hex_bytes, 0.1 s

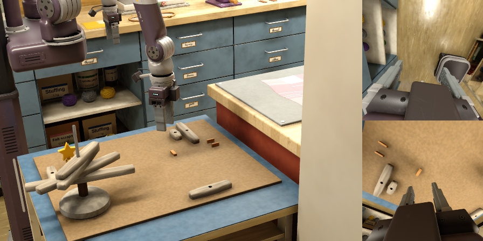R -79 623 1423, 0 100 -1, -37 -1 -93, 44. L -342 607 2371, 0 100 0, 39 0 -92, 94. Base. Camera 737, -2 40 92, 100 5 0

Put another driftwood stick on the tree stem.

82C72983C7FC80795E87E800800800800800800000800800800
